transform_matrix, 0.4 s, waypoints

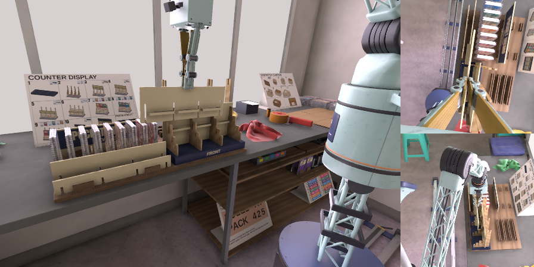R 615 409 280, 2 2 -100, 87 -49 0, 4. Base. Camera 258 1009 354, 42 -84 -34, -89 -46 4
matrix: 0.492 0.870 0.017 0.615 0.870 -0.492 0.021 0.409 0.027 0.005 -1.000 0.280; gripper: 0.004
base: 0.000 0.000 0.000

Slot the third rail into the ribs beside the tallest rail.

matrix: 0.493 0.870 0.003 0.585 0.870 -0.493 0.003 0.333 0.004 0.001 -1.000 0.275; gripper: 0.000
